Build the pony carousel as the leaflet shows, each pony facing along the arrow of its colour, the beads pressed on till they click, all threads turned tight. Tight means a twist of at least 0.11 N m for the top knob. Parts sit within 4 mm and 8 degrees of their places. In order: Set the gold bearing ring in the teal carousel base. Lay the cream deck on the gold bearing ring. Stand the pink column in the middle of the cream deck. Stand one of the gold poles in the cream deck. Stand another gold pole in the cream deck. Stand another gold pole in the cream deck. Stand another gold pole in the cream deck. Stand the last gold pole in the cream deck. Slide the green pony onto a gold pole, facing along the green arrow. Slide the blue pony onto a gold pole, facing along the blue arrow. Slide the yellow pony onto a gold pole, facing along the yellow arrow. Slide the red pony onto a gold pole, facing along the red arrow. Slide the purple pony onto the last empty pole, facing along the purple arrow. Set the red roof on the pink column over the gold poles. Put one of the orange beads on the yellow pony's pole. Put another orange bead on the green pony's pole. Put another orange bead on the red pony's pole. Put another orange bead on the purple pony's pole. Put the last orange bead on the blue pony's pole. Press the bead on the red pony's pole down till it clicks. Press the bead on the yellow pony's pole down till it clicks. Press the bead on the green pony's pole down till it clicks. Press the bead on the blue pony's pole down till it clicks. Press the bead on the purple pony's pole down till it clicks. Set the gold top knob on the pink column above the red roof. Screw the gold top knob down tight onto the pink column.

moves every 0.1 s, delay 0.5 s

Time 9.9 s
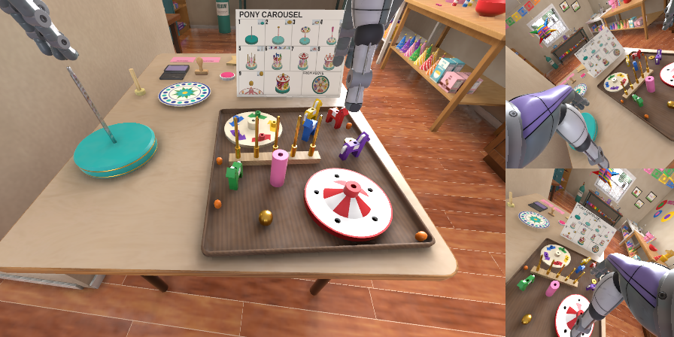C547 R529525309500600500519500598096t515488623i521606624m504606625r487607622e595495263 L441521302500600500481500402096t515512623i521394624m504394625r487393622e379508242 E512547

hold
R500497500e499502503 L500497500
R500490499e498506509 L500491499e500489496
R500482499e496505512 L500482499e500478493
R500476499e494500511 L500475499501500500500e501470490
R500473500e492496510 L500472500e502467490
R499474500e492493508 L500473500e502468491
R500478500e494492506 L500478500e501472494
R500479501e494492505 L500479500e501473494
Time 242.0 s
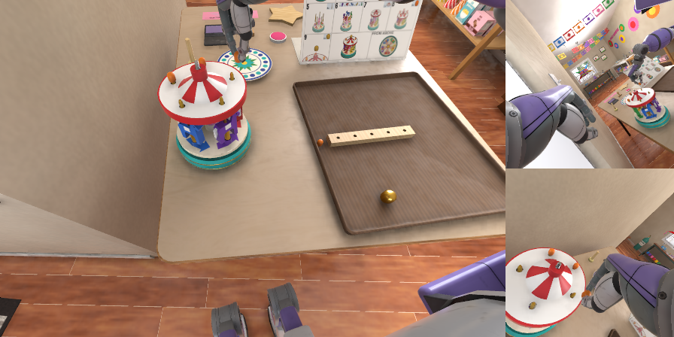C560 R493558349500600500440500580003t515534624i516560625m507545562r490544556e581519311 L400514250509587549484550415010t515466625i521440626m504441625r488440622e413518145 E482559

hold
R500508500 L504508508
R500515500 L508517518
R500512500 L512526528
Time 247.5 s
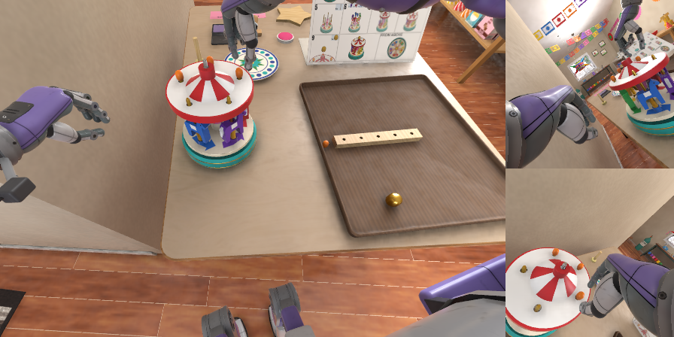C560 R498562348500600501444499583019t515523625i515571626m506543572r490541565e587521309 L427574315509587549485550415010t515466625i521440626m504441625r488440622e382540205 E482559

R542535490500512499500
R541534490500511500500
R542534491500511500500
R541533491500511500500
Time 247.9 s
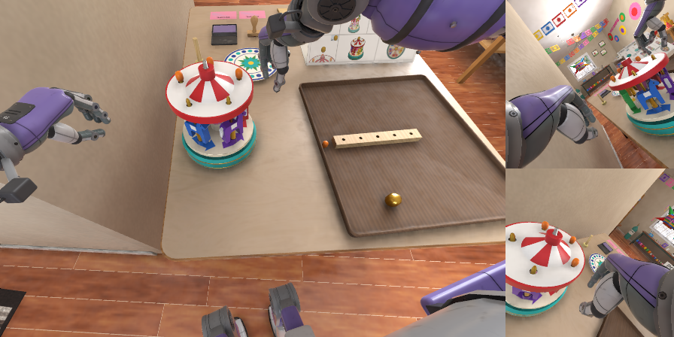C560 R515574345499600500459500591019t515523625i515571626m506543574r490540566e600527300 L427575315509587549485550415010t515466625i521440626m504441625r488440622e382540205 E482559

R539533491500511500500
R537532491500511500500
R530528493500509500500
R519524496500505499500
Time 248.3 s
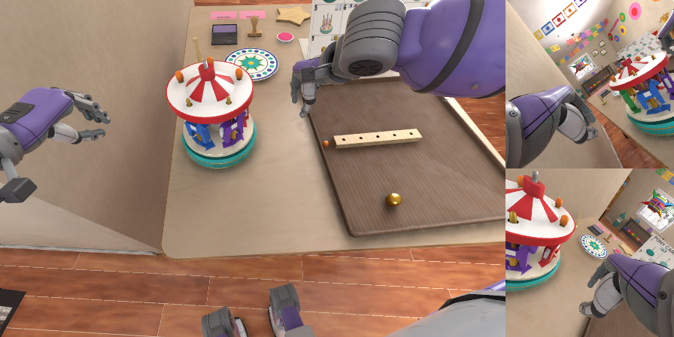C560 R532589341500600500474500597019t515523625i515571626m506543574r490540566e611531289 L427575315509587549485550415010t515466625i521440626m504441625r488440622e382540205 E482559

R510518498500503499500
hold
hold
R500500500
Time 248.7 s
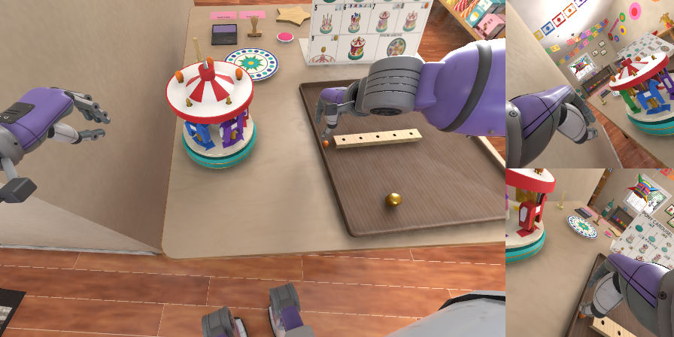C560 R548602338499600500490500599019t515523625i515571626m506543574r490540566e617532280 L427574315509587549485550415010t515466625i521440626m504441625r488440622e382540205 E482559

hold
R500502500t500506500i500494500
R499506500
R499509500t500506500i500494500
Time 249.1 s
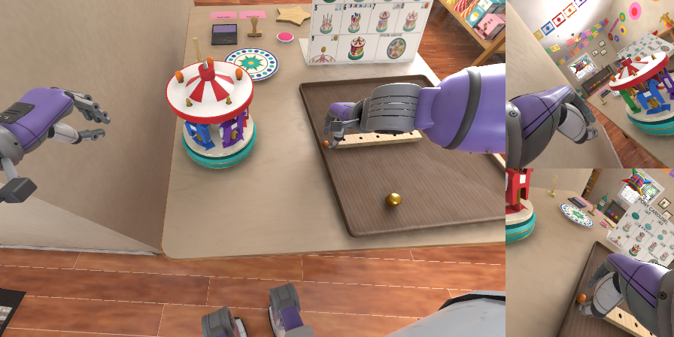C560 R552608337500600500493500600019t515523625i515571626m506543574r490540566e617533280 L427575315509587549485550415010t515466625i521440626m504441625r488440622e382540205 E482559

R500510500t500505500i500494500
R501509500t500504500i500494500
R500507500t500505500i500493500
R499504500t500505500i501493500
R500502500t500501499i501497499
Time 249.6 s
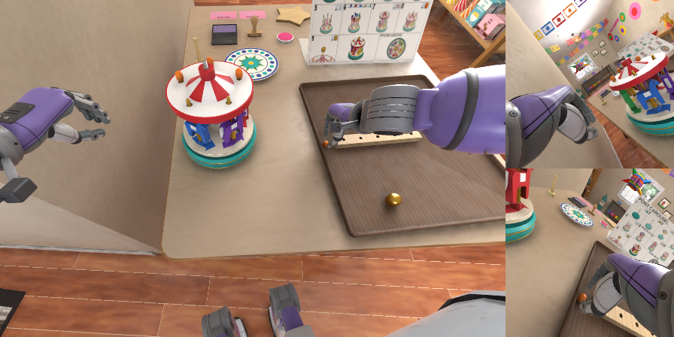C560 R552610337500600500493500600012t515528625i515566626m506543574r490540566e617534280 L427575315509587549485550415010t515466625i521440626m504441625r488440622e382540205 E482559

Rt500506498i501493497m500500499r500500499
Rt501510497i501489496m500500497r500500497
R500501500t501511497
Rt502512497i502490497m500500497r500500497
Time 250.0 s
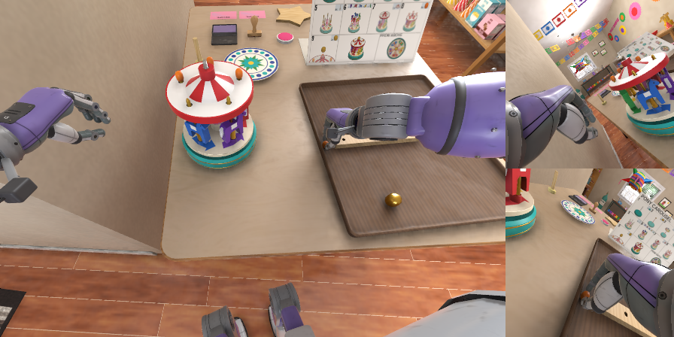C560 R552613337500600500493500600004t515532625i515560626m506543574r490540566e616535281 L427575315509587549485550415010t515466625i521440626m504441625r488440622e382540205 E482559

Rm500500497r500500497
Rt502511497m500500497
R500500500t501510497m500500497r500501497
R500498500
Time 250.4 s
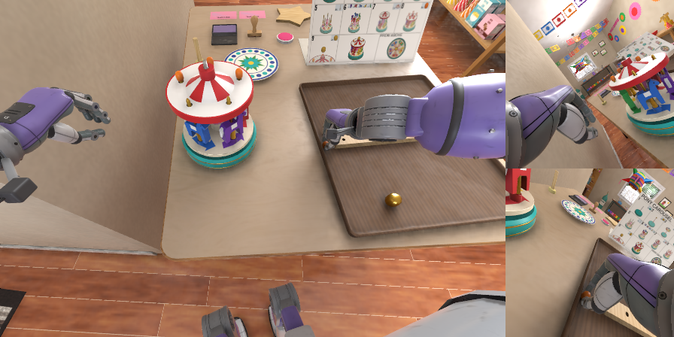C560 R552613337500600500493500600003t515533625i516558626m506544572r490541564e616535281 L427575315509587549485550415010t515466625i521440626m504441625r488440622e382540205 E482559

R500495500m500500497r500501497
R500492500
R500490500t502511497m500500497r500501498
R500489500
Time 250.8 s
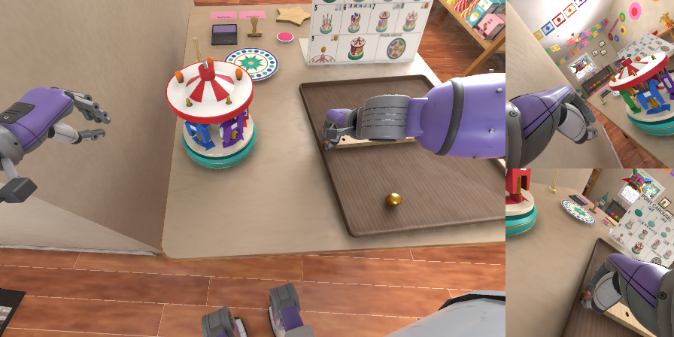C560 R552613337500600500493500600003t515533625i516558626m506544569r490541561e616535281 L427575315509587549485550415010t515466625i521440626m504441625r488440622e382540205 E482559

R500491500
Rm500501498r500501499
hold
hold
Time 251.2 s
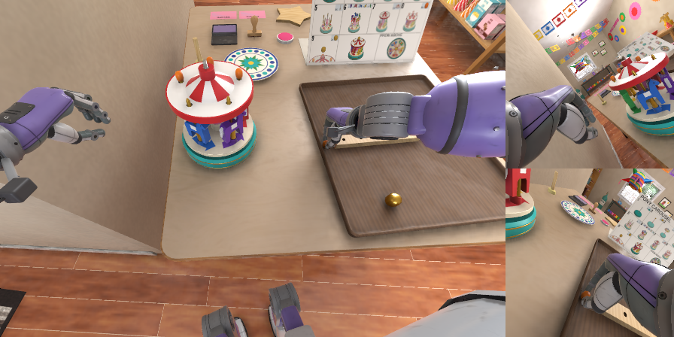C560 R552611337500600500494500600003t515533624i516558626m506544565r490542557e617534280 L427575315509587549485550415010t515466625i521440626m504441625r488440622e382540205 E482559

R491492500500494500500
R482484499500487500500
R472475498500481500500
R466471497499477500500e496493509
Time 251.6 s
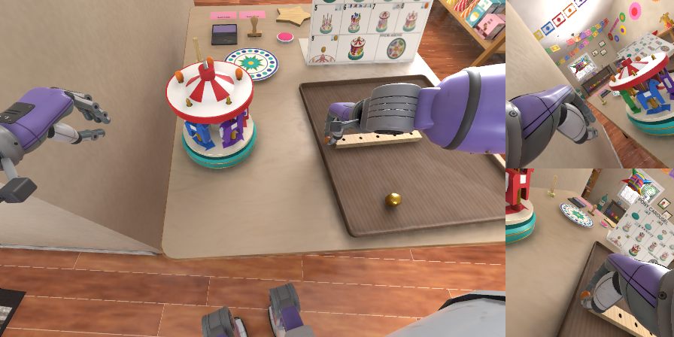C560 R552608337500600500493500600003t515533624i516558626m506544563r490543556e617533280 L427575315509587549485550415010t515466625i521440626m504441625r488440622e382540205 E482559

R461467497500473500500
R459465497500472500500
R459465496500472501500
R459465497500472501500
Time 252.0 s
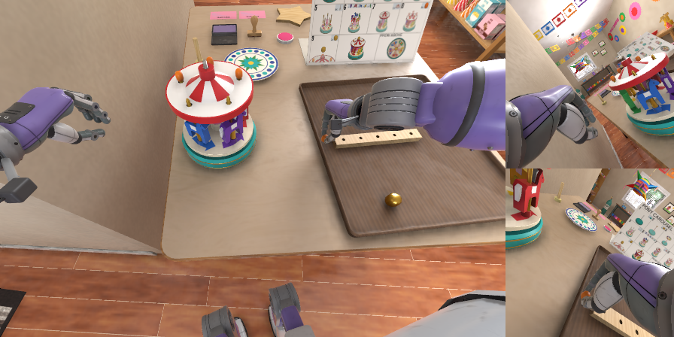C560 R547604336500600500482500598004t515533624i516558626m506545562r490543556e617532280 L427575315509587549485550415010t515466625i521440626m504441625r488440622e382540205 E482559

R459465496500472500500
R459464496499472500500e477489526
R459466496499472500500e476486526
R459467497500471500500
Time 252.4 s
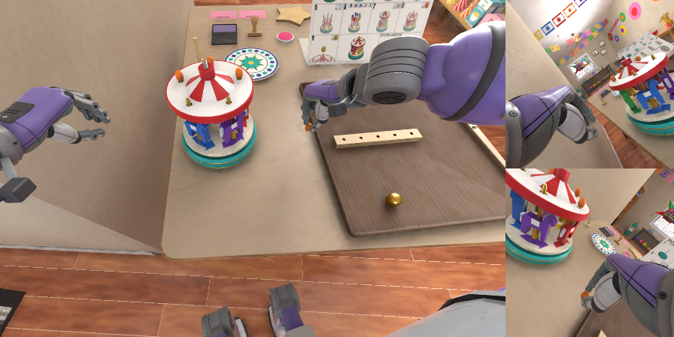C560 R531590335500600500446500584004t515533624i516558626m506545562r490543556e613529286 L427574315509587549485550415010t515466625i521440626m504441625r488440622e382540205 E482559

R457468496500470500500
R457471497500470501500
R458475496500471501500t503511497
R464483497500475500500
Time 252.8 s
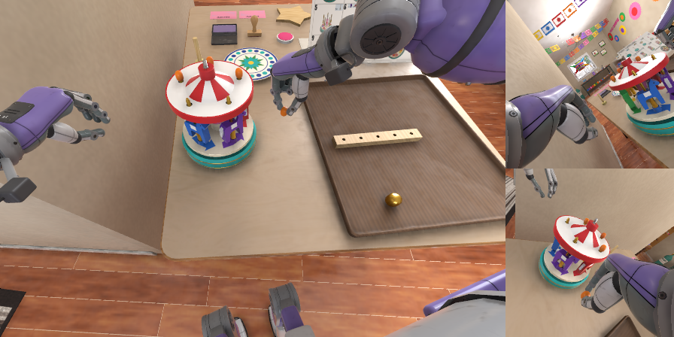C560 R514575333500600500418500557004t515533624i516558626m506545562r490543556e604525297 L427574315509587549485550415010t515466625i521440626m504441625r488440622e382541205 E482559

R478498498500485500500
R490510499500493501500
R499511500
hold
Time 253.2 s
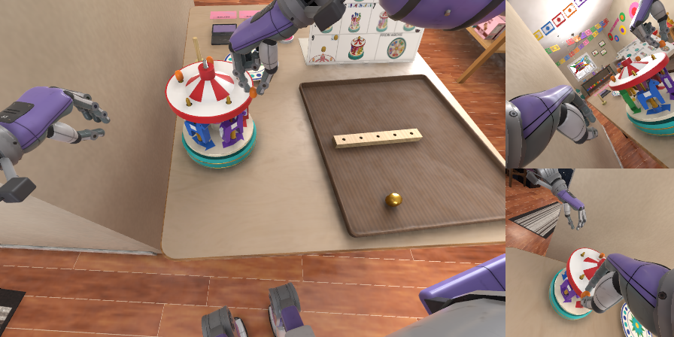C560 R496562331500600500401500517004t515533624i516558626m506545562r490543556e588521308 L427574315509587549485550415010t515466625i521440626m504441625r488440622e382540205 E482559

R500501500
hold
hold
hold
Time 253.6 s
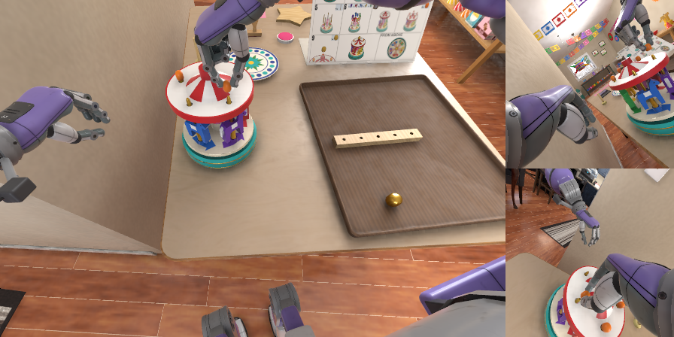C560 R488562330499600500400499497004t516533625i516558626m506545562r490543556e582523311 L427574315509587549485550415010t515466625i521440626m504441625r488440622e382540205 E482559

hold
R501500500
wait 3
R500502500
R501503500
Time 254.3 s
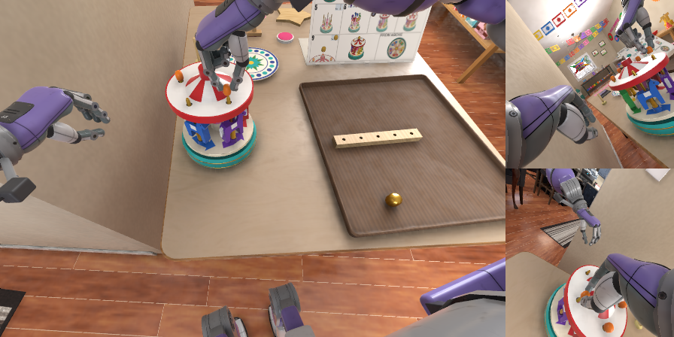C560 R488562330499600500400499498004t516533625i516558626m506545562r490543556e583523311 L427574315509587549485550415010t515466625i521440626m504441625r488440622e382540205 E482559

R501504500e499496500
R500504500e500498500
R500504501
R500505500
R500505500
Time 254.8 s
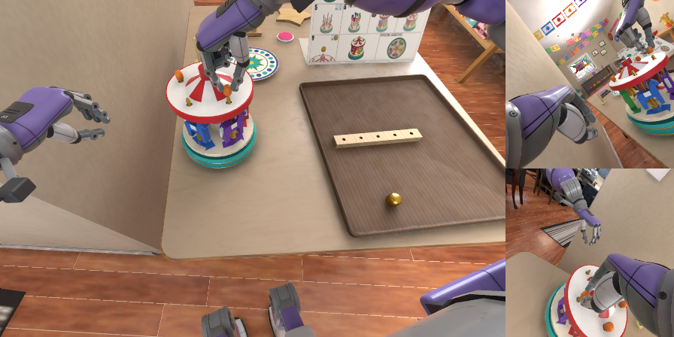C560 R489563330499600500400499498004t516533625i516558626m506545562r490543556e583523311 L427574315509587549485550415010t515466625i521440626m504441625r488440622e382540205 E482559

R500507500
R500505500
hold
hold
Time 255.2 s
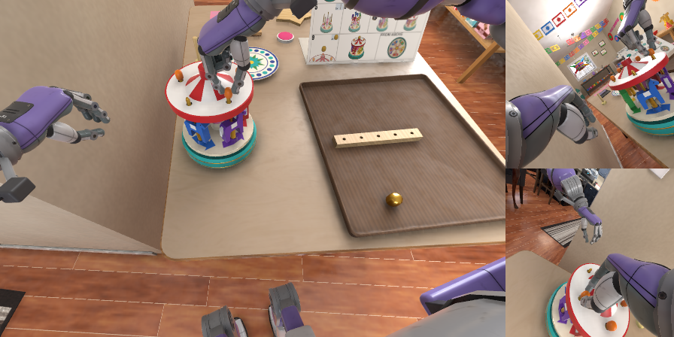C560 R489564330499600500400499498004t516533625i516558626m506545562r490543556e583523311 L427574315509587549485550415010t515466625i521440626m504441625r488440622e382540205 E482559

Rt501508498i501492498
R500499500t500503499i500497499
Rt500499500i500501500
Rt500499500
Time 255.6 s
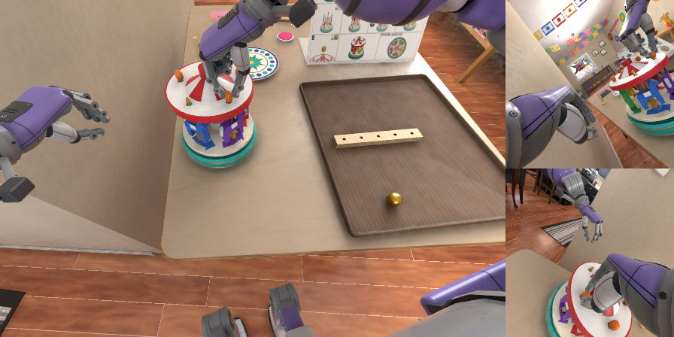C560 R489566330499600500400499498004t516533625i516558626m506545562r490543556e583524311 L427574315509587549485550415010t515466625i521440626m504441625r488440622e382540205 E482559

Rt500498500i500502500
Rt500498500i500502500
Rt500495500i499507500m500500502r500499502
Rt500494500i499508500r500499505
Rt499496499i499506499m500500505r500499505
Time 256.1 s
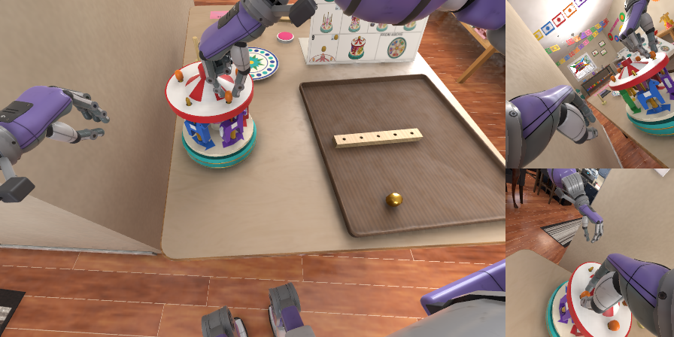C560 R489566330499600500400499498006t516532625i516560626m506545562r490543556e583524311 L427574315509587549485550415010t515466625i521440626m504441625r488440622e382540205 E482559

R500499500m500499508r500499505
R500493500t499500500r500499505
R500485500m500501504r500498504
R500481500m500500502
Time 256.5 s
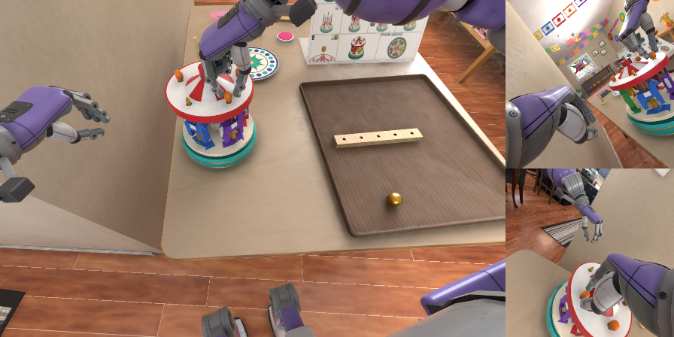C560 R489566330499600500400499498012t516528625i516564626m506545563r490543557e583524311 L427574315509587549485550415010t515466625i521440626m504441625r488440622e382540205 E482559

R500482500m500500502r500499501
R500488500
Rm500500502
hold
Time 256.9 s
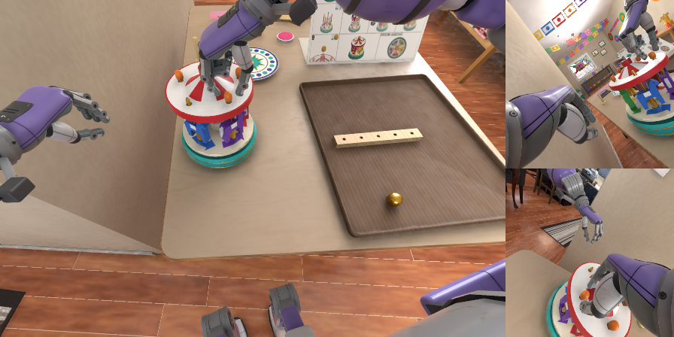C560 R489564330499600500400499498016t515525624i515569625m506544571r490541564e583523311 L427574315509587549485550415010t515466625i521440626m504441625r488440622e382540205 E482559

hold
Rt502501500i500502500
Rt522508499i500512501m499499510r500500504
Rt544530488i501541495m497519539r499504526
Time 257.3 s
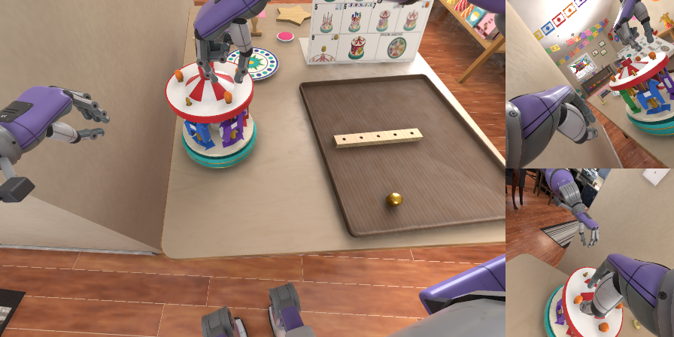C560 R489558330499600500400499498016t515525625i515569625m506544573r490540566e583521311 L427574315509587549485550415010t515466625i521440626m504441625r488440622e382540205 E482559

Rt548548472i505562480m495568548r496538552
Rt526559459i508553475m497599520r493591535
Rt498551460i509529481m501587485r494595504
Rt486532475i507510492
Rt489512491i503501499m502513489r500517488
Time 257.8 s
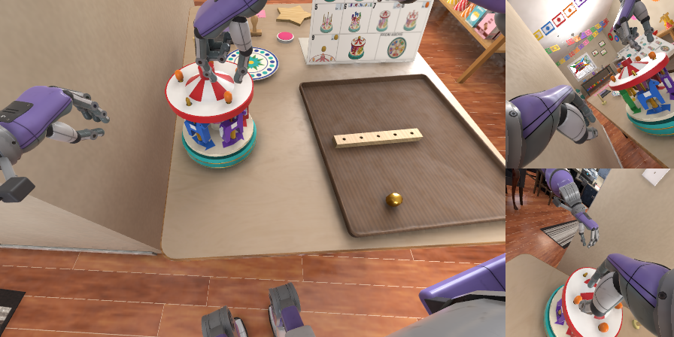C560 R489558330499600500400499498015t529530625i515578626m506543582r490539569e583521311 L427574315509587549485550415010t515466625i521440626m504441625r488440622e382540205 E482559

Rt496497504i496483514m500487510r500498501
Rt496481512i491452526m499441522r501469516
Rt487468513i492425522m501404496r504421506
Rt475458505i497427507m502416459r507410466
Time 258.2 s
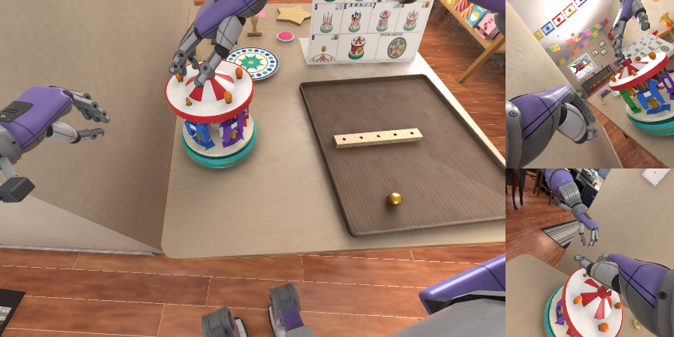C560 R489558330499600500400499498031t565596579i524639602m503646609r483632609e583521311 L427574315509587549485550415010t515466625i521440626m504441625r488440622e382540205 E482559

Rt470460495i500457498m501456455r506441448
Rt480474494i501485497r503483460
Rt488487496i500497499m501498493
Rt494498497i500498499m501500494r500500496
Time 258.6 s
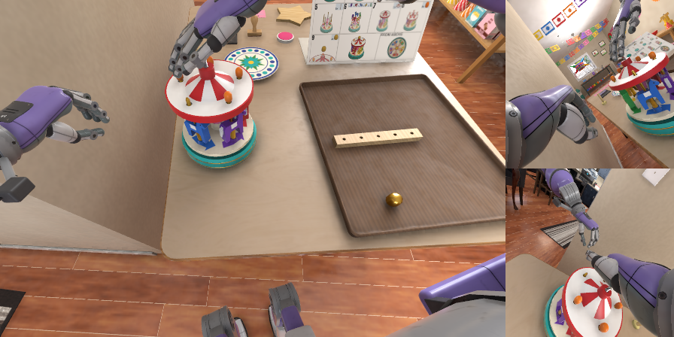C560 R489558330499600500400499498003t555591584i519607623m504609625r483618616e583521311 L427574315509587549485550415010t515466625i521440626m504441625r488440622e382540205 E482559

R505501499500501500500t497498498
R515504497500503500500t499499498i500499500
R528507494500506501500
R541510490500508502500i500499500e542504474
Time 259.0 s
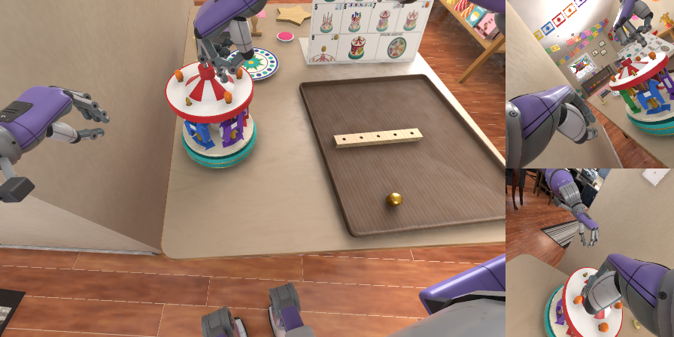C560 R489558330499600500400499498000t526546584i517551625m506544579r490540568e583521311 L427574315509587549485550415010t515466625i521440626m504441625r488440622e382540205 E482559

R549512488500510502500e549504465
R554514487500511502500e551505457
R553515487500511503500
R554515488500511503500
